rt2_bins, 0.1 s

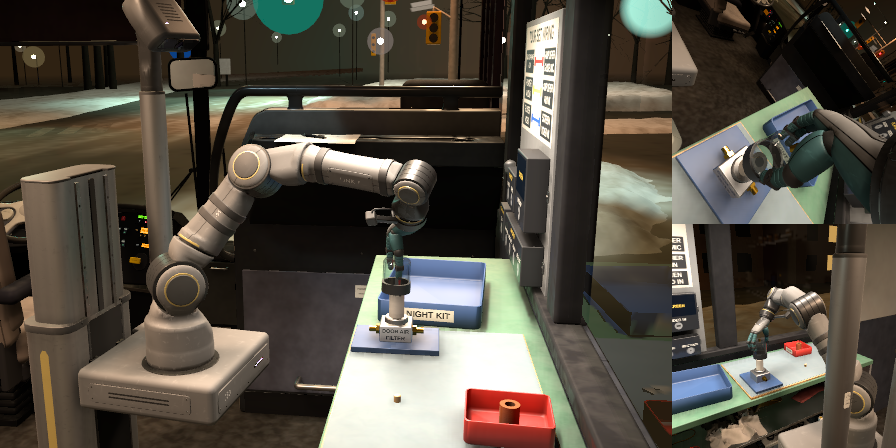R 460 142 1027, 0 0 -100, -35 94 0, 47, tips 13 8 104, 18 68 105, 3 68 105. Base. Camera 714 -1182 1424, -27 94 -22, 96 27 0

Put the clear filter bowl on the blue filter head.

0 129 129 127 127 126 128 152 128 128 128 128 128 128 128 128 128 128 128 128
